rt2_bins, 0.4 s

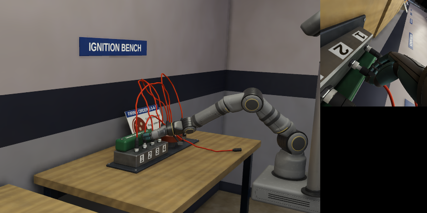R 688 210 130, 93 -20 -31, 21 98 0, 13, tips 13 24 105, 18 50 106, 3 49 105. Base. Camera -188 1631 556, 48 -86 -16, -87 -50 3

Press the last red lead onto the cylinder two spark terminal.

0 128 126 121 128 128 128 255 130 137 123 128 122 125 129 125 127 128 128 128
